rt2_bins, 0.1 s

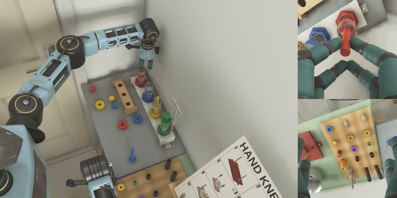R 284 29 282, 0 0 -100, 0 100 0, 112, tips 19 -66 131, 19 66 131, -19 66 131, -19 -66 131. L 477 597 190, 0 0 -100, 21 98 0, 6, tips 19 9 131, 19 -14 131, -19 -6 130, -19 5 130. Base. Camera 359 -248 1308, 9 51 -85, 100 -8 5

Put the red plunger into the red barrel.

0 128 128 128 128 128 128 0 128 128 128 128 128 128 128 128 128 128 128 128 128 128 125 128 128 128 255 128 128 128 128 128 128 128 128 128 128 128 128 128 128 128
